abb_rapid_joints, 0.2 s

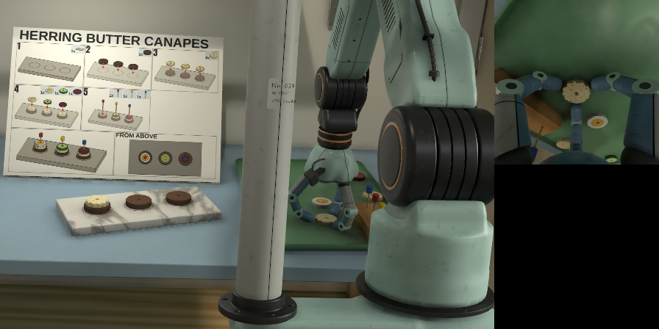R joints -3 33 114 -2 25 -22, 426 23 4, 0 -1 -100, 89 45 0, 47, tips 0 -32 133, 27 15 132, -27 15 132. Torso joints 270. Base. Camera -916 326 604, 93 -11 -34, -9 -99 7
MoveAbsJ [-3.1,32.8,114.1,-2.0,25.1,-21.7], vmax, fine, tool0;
g_MoveTo 47.0;
Set_thumb [0.0,-31.8,132.8];
Set_index [27.4,15.4,132.0];
Set_middle [-27.1,15.4,132.4];
Set_torso [269.7];
Set_base [0.0,0.0,0.0];

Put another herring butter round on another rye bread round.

MoveAbsJ [-3.1,32.8,114.1,-1.9,25.1,-21.7], vmax, fine, tool0;
g_MoveTo 41.3;
Set_thumb [0.0,-27.8,132.8];
Set_index [23.4,13.4,133.0];
Set_middle [-23.1,13.4,132.4];
